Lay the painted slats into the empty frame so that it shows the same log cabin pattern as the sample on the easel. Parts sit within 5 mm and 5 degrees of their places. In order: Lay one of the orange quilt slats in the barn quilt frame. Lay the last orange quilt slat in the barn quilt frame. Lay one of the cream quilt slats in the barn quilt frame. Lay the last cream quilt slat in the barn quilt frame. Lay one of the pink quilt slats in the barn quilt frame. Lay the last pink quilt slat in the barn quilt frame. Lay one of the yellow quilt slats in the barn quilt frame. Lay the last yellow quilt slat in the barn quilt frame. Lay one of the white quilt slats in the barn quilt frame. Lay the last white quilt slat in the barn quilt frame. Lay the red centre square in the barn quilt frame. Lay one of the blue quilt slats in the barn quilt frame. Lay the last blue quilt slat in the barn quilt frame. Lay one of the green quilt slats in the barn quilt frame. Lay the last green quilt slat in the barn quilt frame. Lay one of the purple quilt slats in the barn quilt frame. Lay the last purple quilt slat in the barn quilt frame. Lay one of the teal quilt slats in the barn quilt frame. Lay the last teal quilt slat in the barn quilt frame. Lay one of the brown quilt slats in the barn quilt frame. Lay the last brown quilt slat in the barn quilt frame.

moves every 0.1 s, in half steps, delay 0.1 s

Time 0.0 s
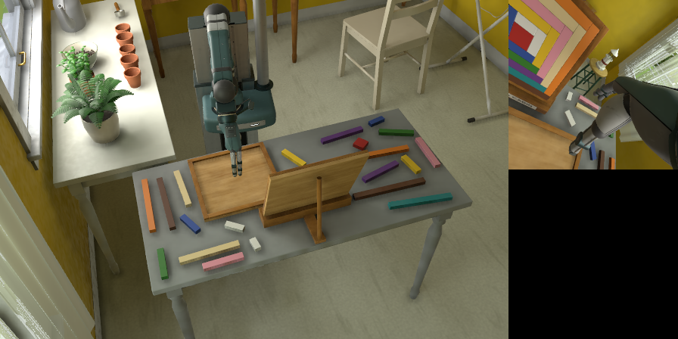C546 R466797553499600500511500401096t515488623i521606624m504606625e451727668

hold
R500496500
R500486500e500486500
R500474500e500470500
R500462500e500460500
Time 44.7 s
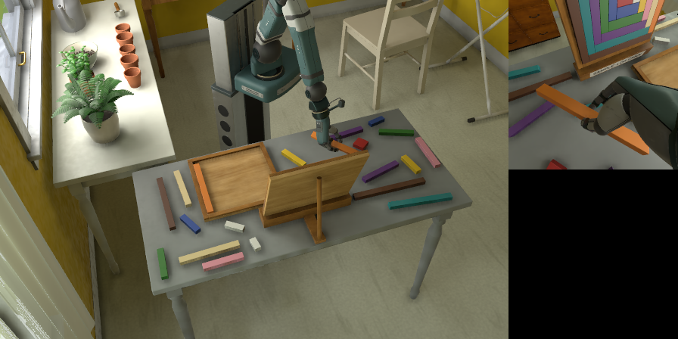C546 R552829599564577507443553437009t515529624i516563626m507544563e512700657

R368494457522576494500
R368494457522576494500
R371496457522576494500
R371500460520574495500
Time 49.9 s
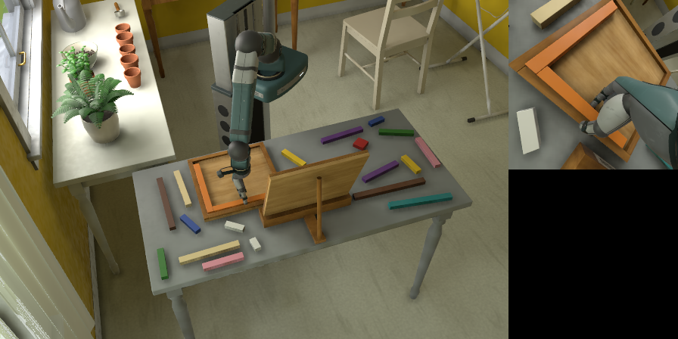C546 R468852557520584449477554581020t515523624i515572625m506544573e481728621

R497492505
R500484503i500499500
R500470500500498500500
R496458496497492500500
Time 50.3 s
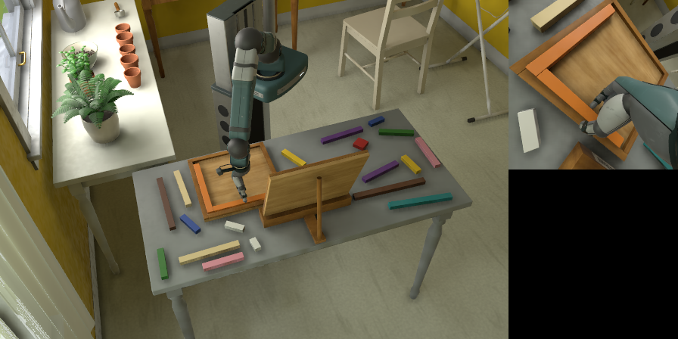C546 R468848558520584449477554581019t515523624i515571625m506543574e481725623

R485450484492472500500
R478452469487448501500
R470468454481426503500
R464484444478412509500
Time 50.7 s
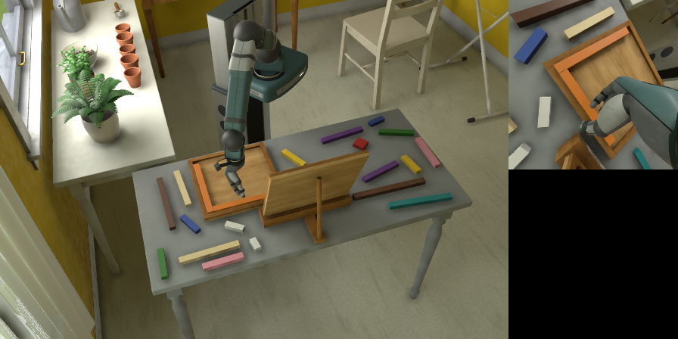C546 R464838551538579452449561561019t515523624i515571625m506543574e479722626

R462494443479408513500
R464498441481408517500
R468500440482410522500
R471500440483410526500
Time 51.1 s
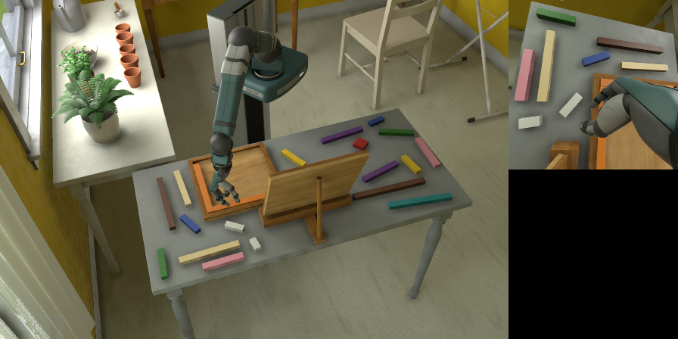C546 R457837541554579471420559512019t515523624i515571625m506543574e475726624

R471500443484410530500
R473500443484410533500
R476502443487412536500
R479504444489414539500
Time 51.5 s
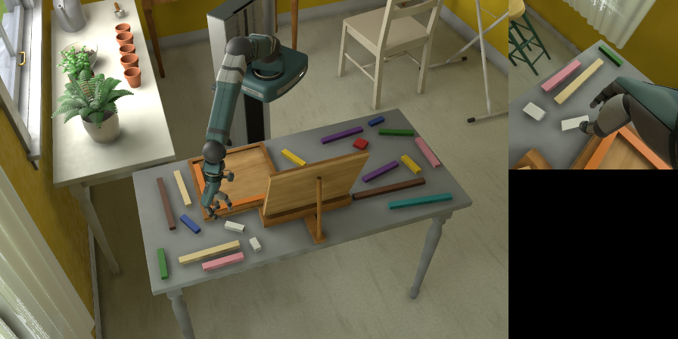C546 R450838528542591501426534443019t515523624i515571625m506543574e472735619

R482508447489416542500
R483510448490416546500
R484514450490418549500
R484520450493420552500
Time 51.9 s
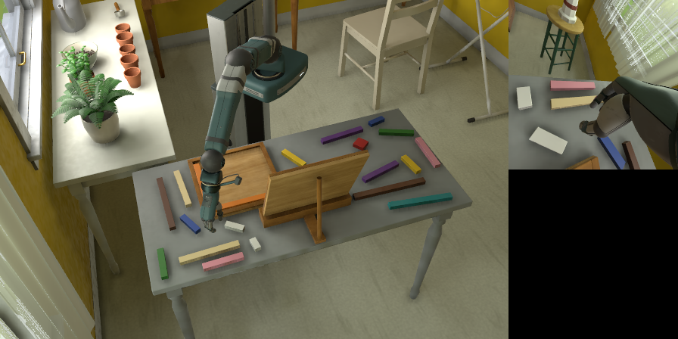C546 R445839518509599510462513408019t515523624i515571625m506543574e472742615

R484524452494420556500
R485526457494426556500
R488524465496440549500
R490522474496456538500
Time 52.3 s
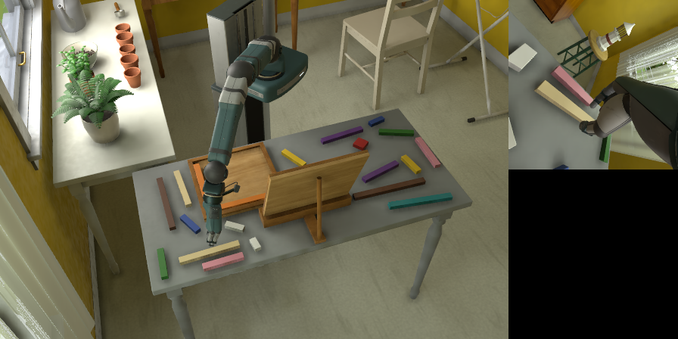C546 R440844508466594499516505401019t515523624i515571625m506543574e472751611

R495512486497476521500
hold
hold
hold
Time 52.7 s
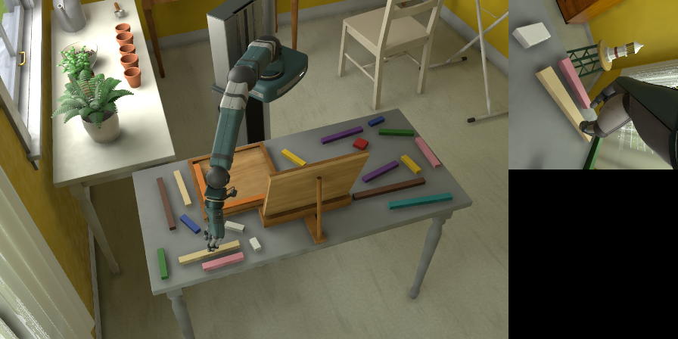C546 R438846505454588492530507405019t515523624i515571625m506543574e473755610

R500512500500500500500
R500524503
R500538503
R500544500
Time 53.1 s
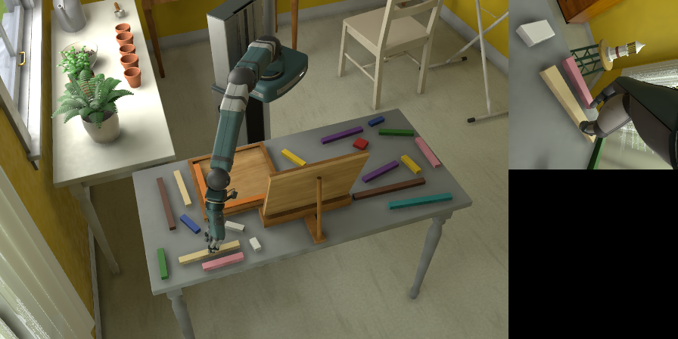C546 R438851505454588492530507405019t515523624i515571625m506543574e472758609

R500538500
R501528501
R501514501
hold
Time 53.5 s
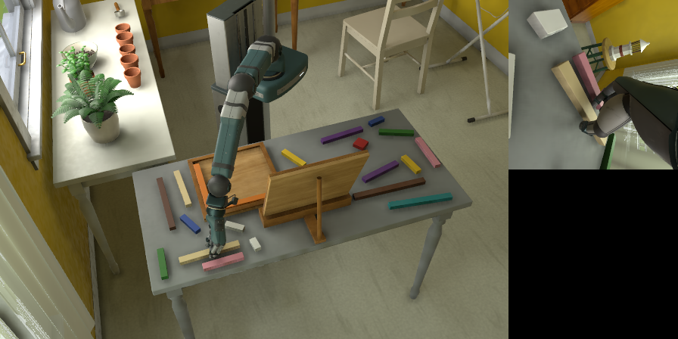C546 R438858505454588492530507405019t515523624i515571625m506543574e472763609

R500500500
hold
Rt500504500i500496500
hold
Rt500504500
Rt500504500i500496500
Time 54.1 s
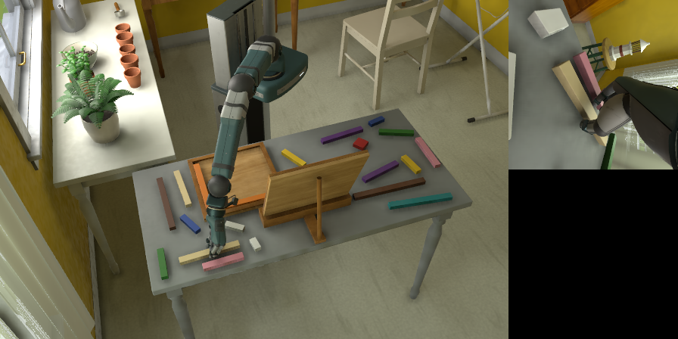C546 R438858505454588492530507405014t515526624i515568625m506543574e472763609

Ri500496500
Rt500503500i500496500
Rt500503500i500495500
Rt500499500i500499500
Rt500504499i501495499m500500499
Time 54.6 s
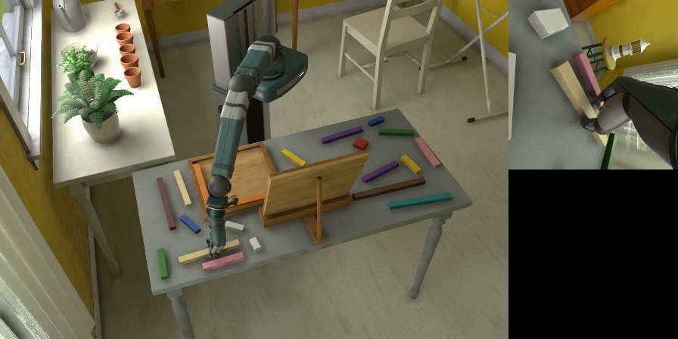C546 R438858505454588492530507405010t515529624i515565626m506543574e472763609

Rt500509497i501491497m500500497
R500498500t501513496i502488496
R500494500m500500497
R500484500t501512497i501488497m500500497
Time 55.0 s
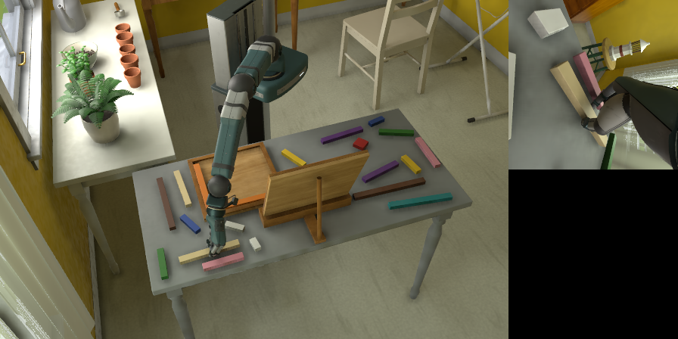C546 R438857505454588492530507405008t515530624i516564625m506543572e472762609

R500470500i501488497m500500497
R501454504501498501500m500500497
R503436521508490506500m500500497
R505424541516482512500
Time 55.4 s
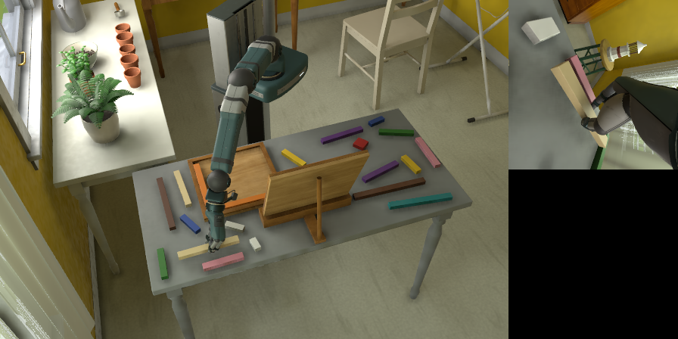C546 R439850506453588492531508405008t515530624i515564625m506543568e472757610

R506424573529466520500m500500497
R508436602540452526500
R510450622545442527500
R510466631547436525500m500501498
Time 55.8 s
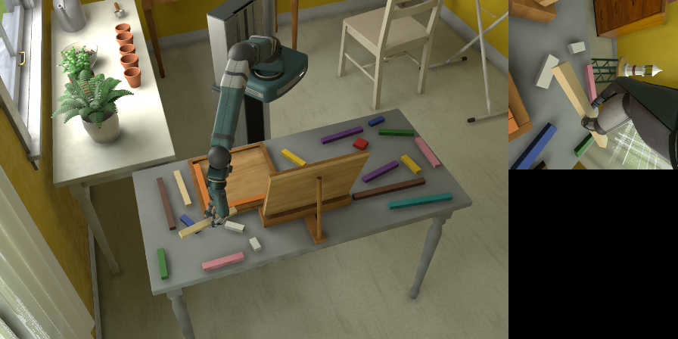C546 R440833527439579495557539428008t515530624i515564625m506543565e475732620

R508480635547432520500
R506488639547428517500
R506494639546428510500
R505500641544430504500
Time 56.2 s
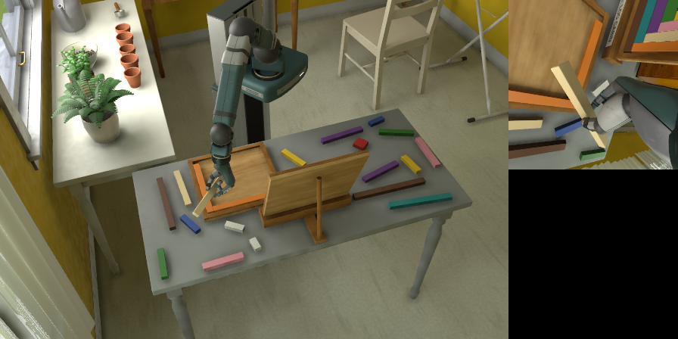C546 R442830553433573486574562475009t515530624i515564625m506544563e476720629

R502508640541430498500
R502512635539432492500
R502512611532444490500
R502510581523460490500
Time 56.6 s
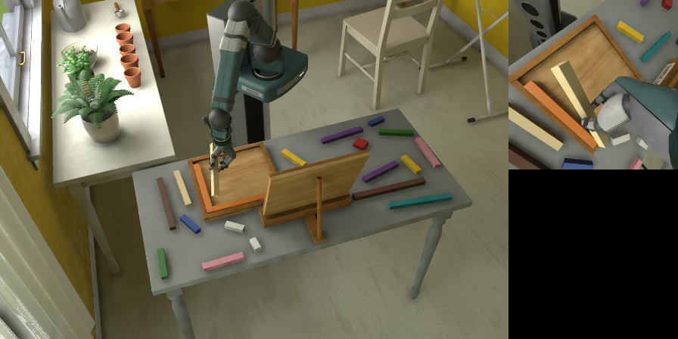C546 R443832584446581475572559536009t515530624i515564625m506544563e476709641

R502506544515480492500
hold
R501502501
hold
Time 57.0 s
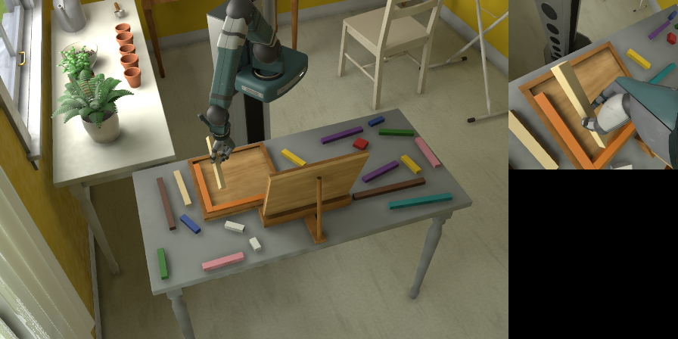C546 R443833590451584475570554546009t515530624i515564625m506544563e475709642

R500500500
hold
B504500500
B517500500
B532500500
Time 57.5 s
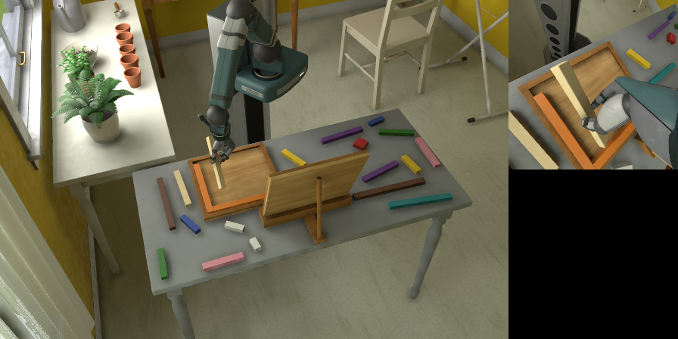C546 R444833589452584475571554546009t515530624i515564625m506544563e477709640

B543500500
B546500499
B541500499
B529500500
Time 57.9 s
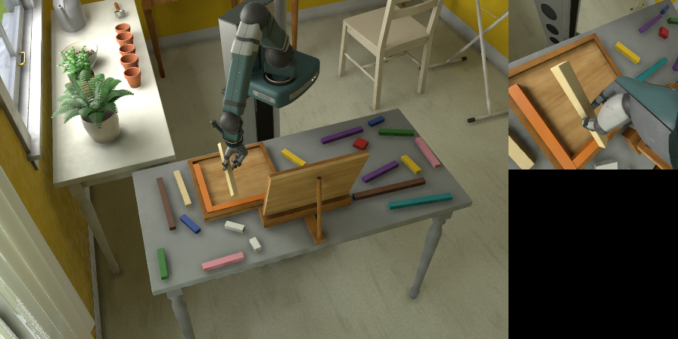C546 R459833578451584476570554546009t515530624i515564625m506544563e492709628

B513500499
B506500489
B508500473
R500500500 B514499456
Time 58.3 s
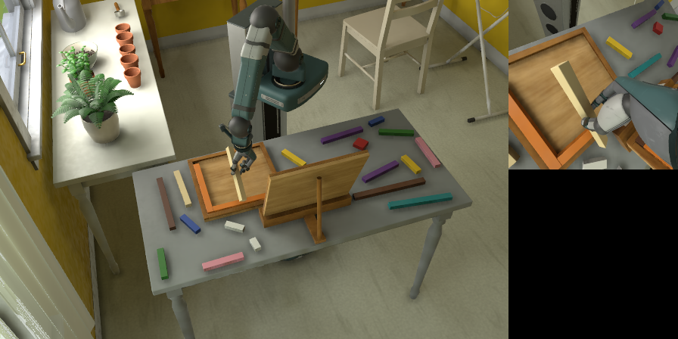C546 R461833575451584477572554544009t515530624i515564625m506544563e494709626

B518499445
B520499441
R499500501 B519499444
B515499454
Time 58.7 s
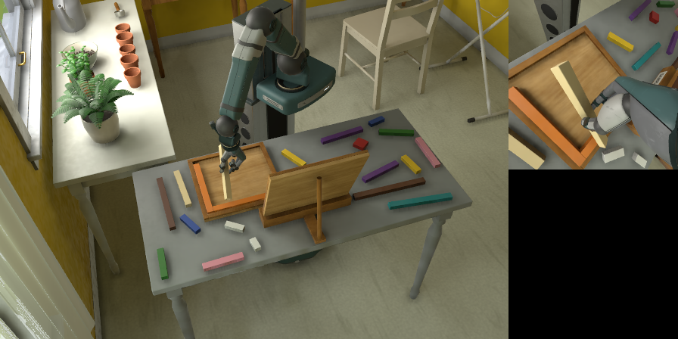C546 R449833578448584485578554532009t515530624i515564625m506544563e490709623

R500500500 B510500471
B504500489
R501498499
hold
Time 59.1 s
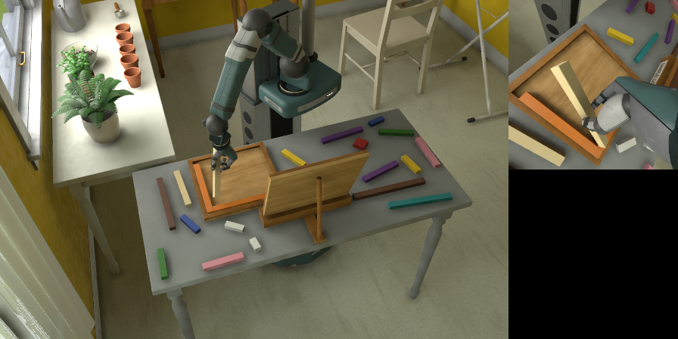C546 R444833580447584489580554526009t515530624i515564625m506544563e488709622

hold
hold
R500508497504502496500
R502518493510504494500
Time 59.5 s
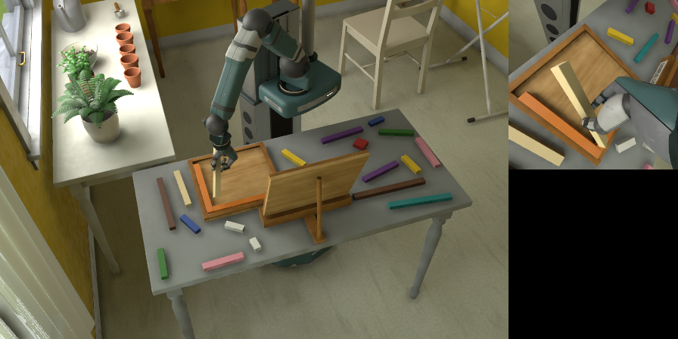C546 R445833580447584489580554526009t515530624i515564625m506544563e489709622

R502530493510504494500
R500536497507504496500
R494536503503502497500
R487532506
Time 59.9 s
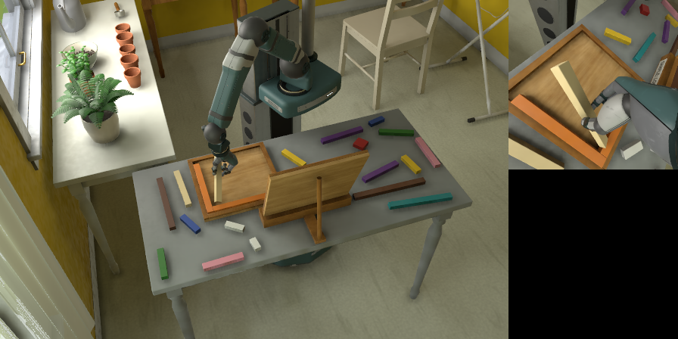C546 R445839579450587496583549527009t515530624i515564625m506544563e485714616

R483530508
R483530508
R483530505
R484530501500498500500
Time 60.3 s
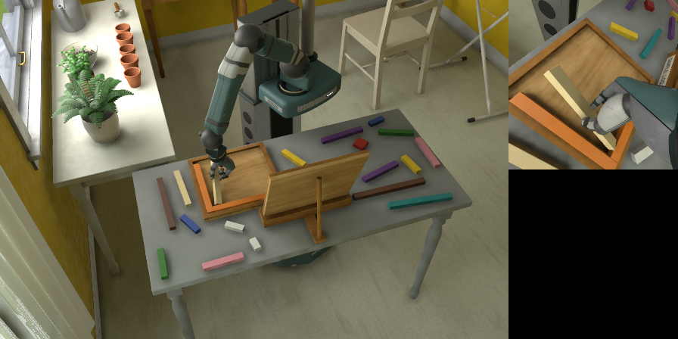C546 R441847580451587496584548527009t515530624i515564625m506544563e480720614

R487528498
R489524497
R495514497
R499504496
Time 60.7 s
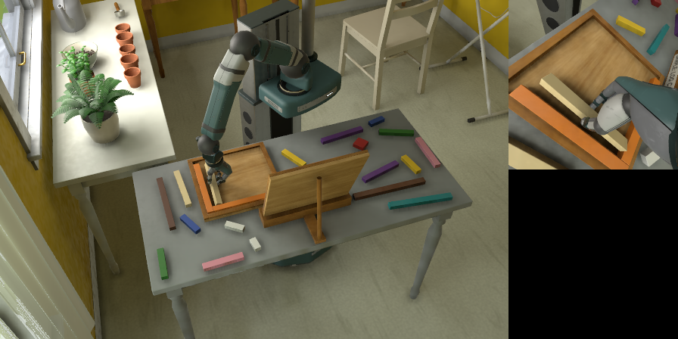C546 R438853580452587496584548527009t516530624i515564625m506544563e477724612

hold
hold
hold
R501498499500500500500t500506499i501494498
Rt501500500i500499500
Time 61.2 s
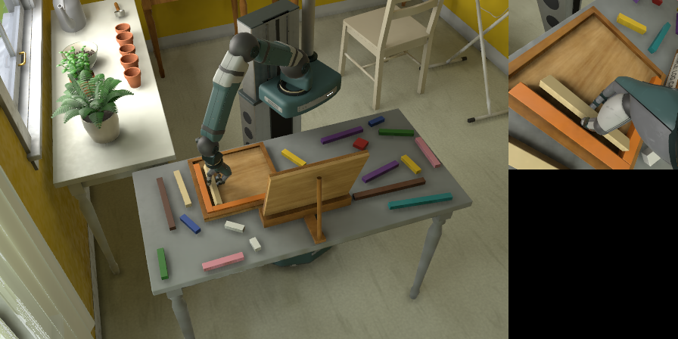C546 R438853580451587496584548527009t516530624i515564625m506544563e477724612

R500498500500502500500t500498500i500502500
R500496500t500496500i500504500
R493498498500502500500t500494500i500506500m500500502
R488500495m500499505
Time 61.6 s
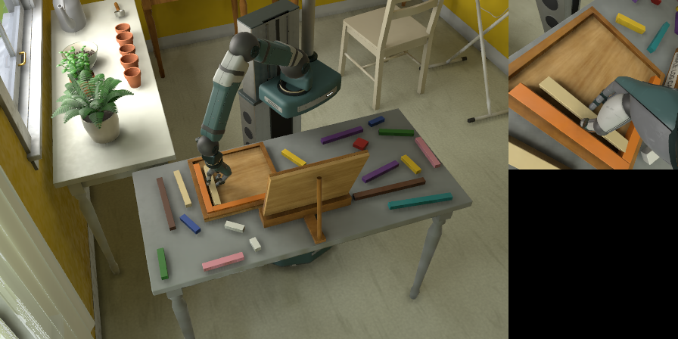C546 R438852579451587496584548526015t516526624i515568625m506544563e477724612

R485500495t500497500m500500506
R483500496m500500506
R485500495m500500505
R488500495m500500505
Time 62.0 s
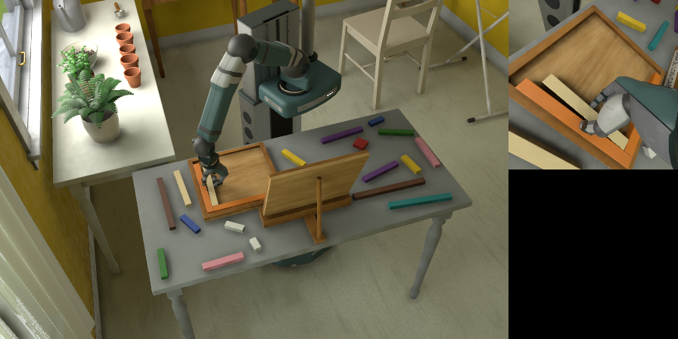C546 R434852578452587497584548526019t516523624i515571626m506544570e475726611

Rm500499503
Rm500500502
R499502499
hold
Rt499499500
R503500500500498500500
R507496502t500499500i500499499
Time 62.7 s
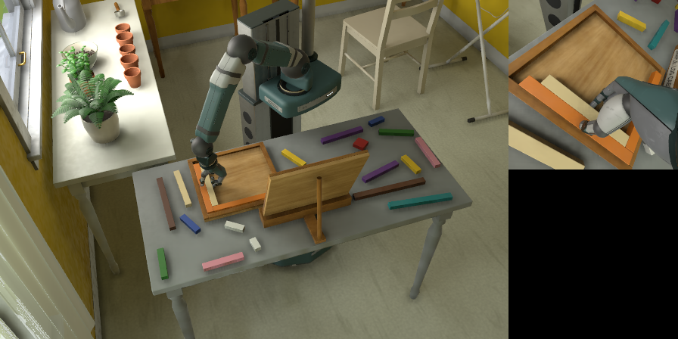C546 R434852578452587497584547526019t515523624i515572626m506543574e475726611

R507492502
R503484500
R500470500
R496458501501500499500i500501501
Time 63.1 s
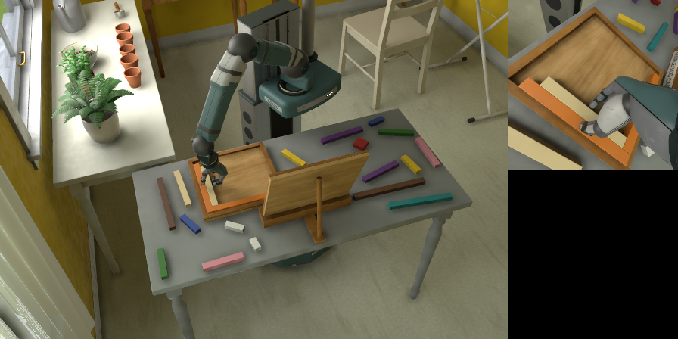C546 R435849578452587496584548527020t515522624i515571625m506543574e476723613

R473450503506500492500
R447454504511500485500
R418480504517500477500
R398508503522498467500i500499500
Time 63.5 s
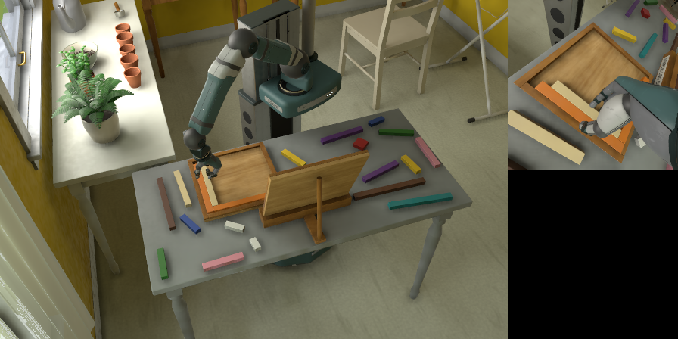C546 R427840579459591501587539530020t515522624i515572626m506543574e471728614

R402528504519498467500
R423538504514500474500
R454530503508500485500
R483516499
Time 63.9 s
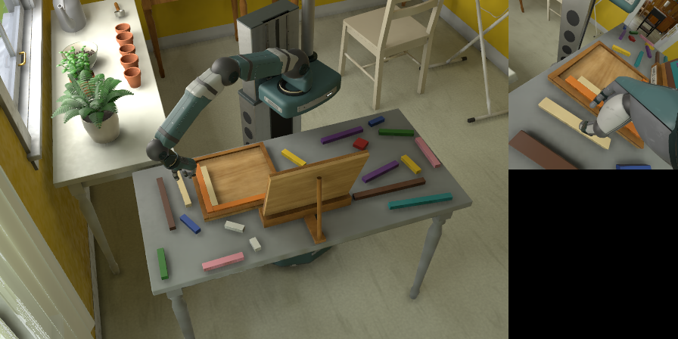C546 R409844581478597513593516534020t515522624i515572626m506543574e458751611

hold
hold
R501500499500500500500
hold
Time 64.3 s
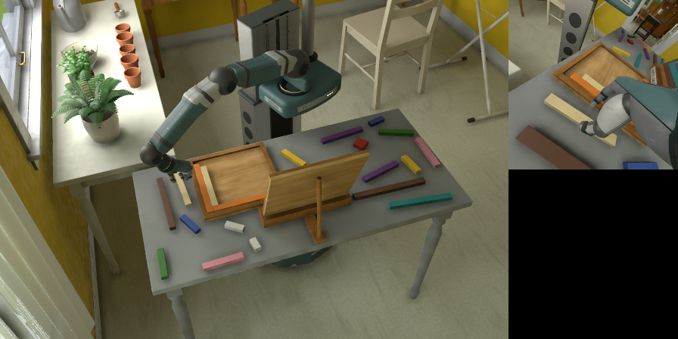C546 R407846581480597514593514534020t515522624i515571626m506543574e456756611

R501504499
R500512497
R499524499
R500538500
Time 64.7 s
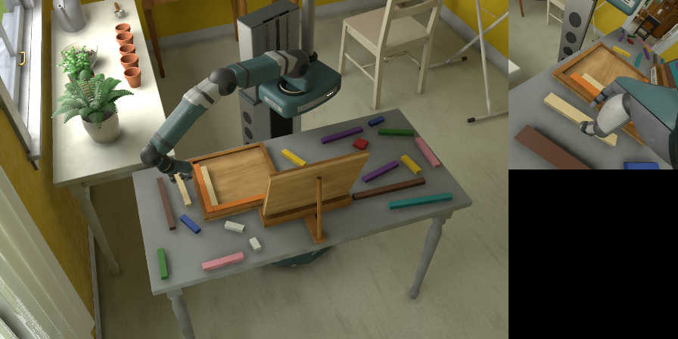C546 R407848581480597514593514534020t515522624i515571626m506543574e456759611

R501544501
R500538500
R500526500
R500512500
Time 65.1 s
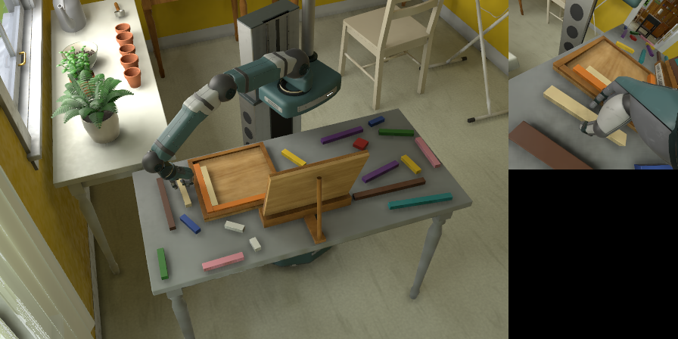C546 R407857581481597514593514534020t515522624i515571626m506543574e455764610

R500502500
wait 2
Rt500504500i500494500
hold
Rt500504500
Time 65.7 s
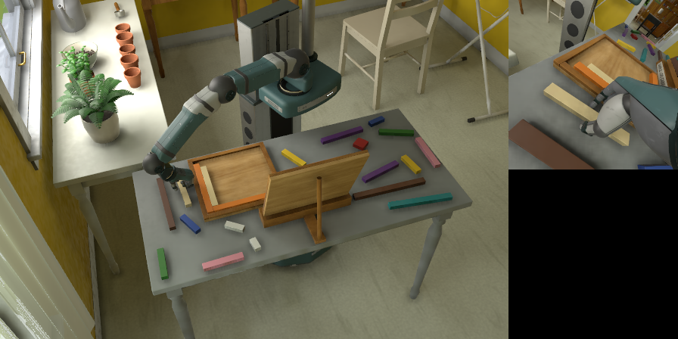C546 R407858581481597514593514534019t515523624i515571626m506543574e455765610

Rt500504500i500494499
Ri500494500
Rt499503500
Rt500502499i500498499
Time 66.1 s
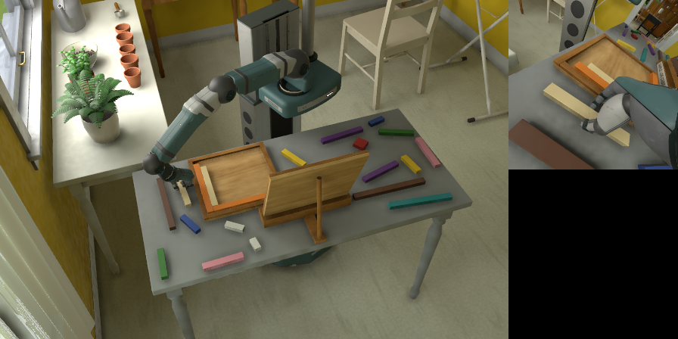C546 R407858581480597514593514534012t516527624i515564626m506543574e455765610

Rt500507498i501494497m500500498
Rt501512497i502489496m500500497
Rt501512497i502488496
R500498500t501512497m500500497
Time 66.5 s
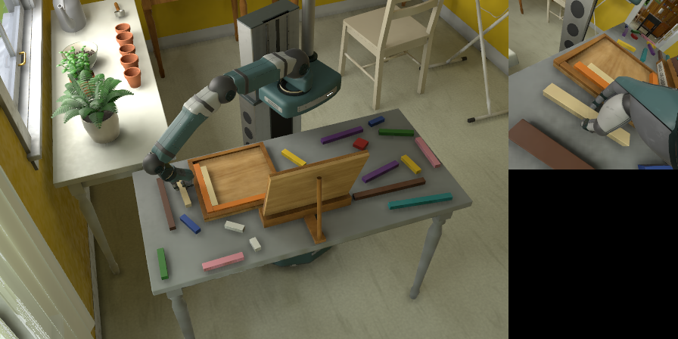C546 R407858581480597514593514534010t515528624i516563625m506544572e455765610

R500492500m500500497
R500484500m500500497
R501472499m500500497
R504458499503506503500
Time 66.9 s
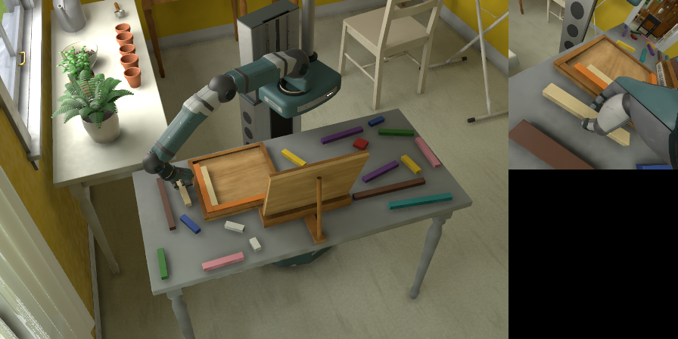C546 R407856581480597514593514534009t515529624i516563625m506544569e455763610

R513442496509522510500m500500497
R523436493519540518500
R533448486527558527500m500500497
R538466482531572534500
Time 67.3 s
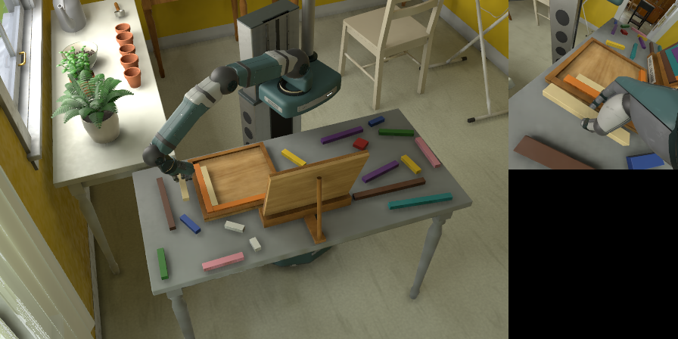C546 R411843580475592528596522515009t515529624i516563625m506544565e459752609

R538478485531578534500
R535486488529580536500m500501498
R532490488528582534500
R530494489525584534500
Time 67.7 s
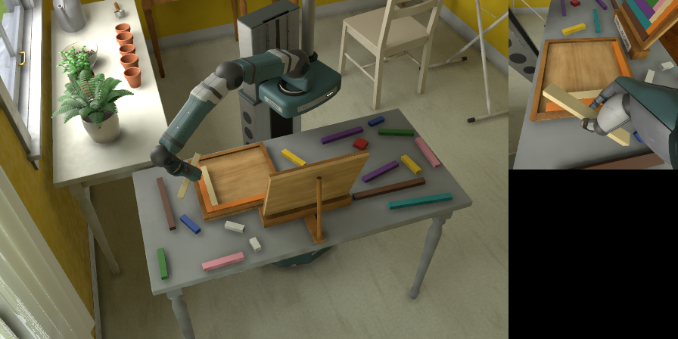C546 R418838578477578559585545473010t515529624i516563625m507544564e463748607

R530496492525584534500
R527496492524584533500
R526496493522584531500
R526496496521586530500
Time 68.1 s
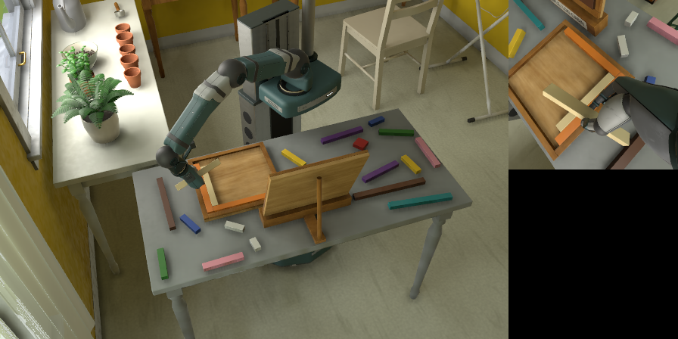C546 R428836575509560580535573441010t515529624i516563625m507545562e465744606

R526496499519586531500
R526498499518586529500
R526498499518586529500
R530498500517588528500
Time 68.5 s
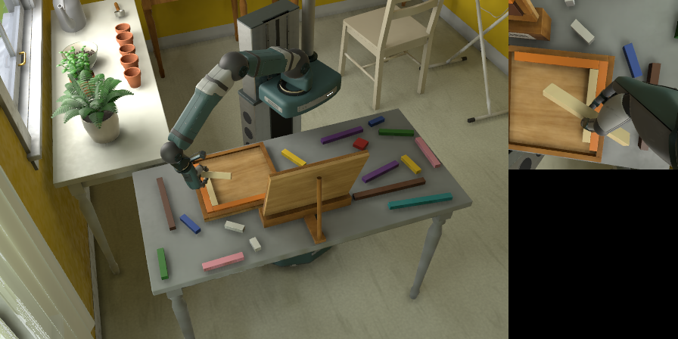C546 R434836574543554572485583446010t515529624i516563625m507545562e467739608

R531496502518588527500
R532496503517588525500
R534498502515588526500
R537498502514588525500
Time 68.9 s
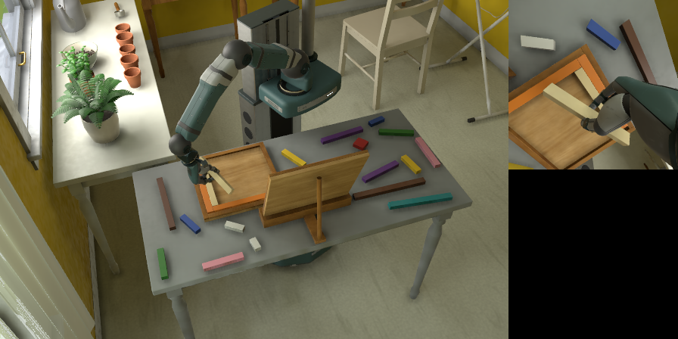C546 R443835573572560535440579489010t515529624i516563625m507545562e473727613

R541498501514588525500
R544500501513590523500
R544500501513590523500
R548500500510590523500
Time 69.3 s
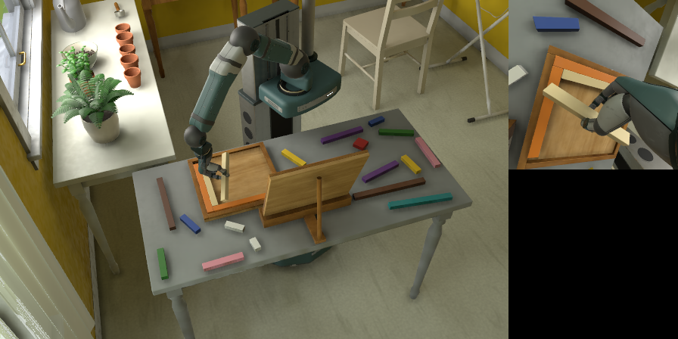C546 R452836572569572492436565541010t515529624i516563625m507545562e480717617

R551502500510590523500
R550504499507586520500
R541504498506570516500
R530502497504550510500
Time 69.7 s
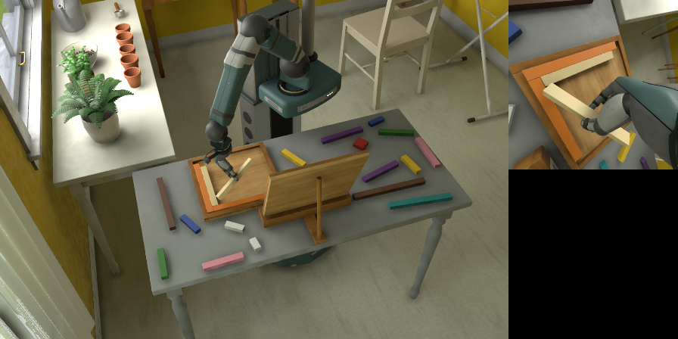C546 R460837571543582462462554575010t515529624i516563625m507545562e488712618

R514500498503526506500
R503500500
hold
R499500501500500500500
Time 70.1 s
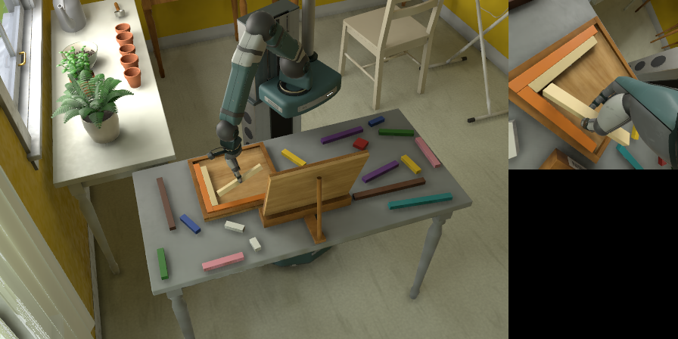C546 R464837570529585456478551583010t515529624i516563625m507545562e491710618

hold
R500502500t502512497
R500512500
R500524500500502500500
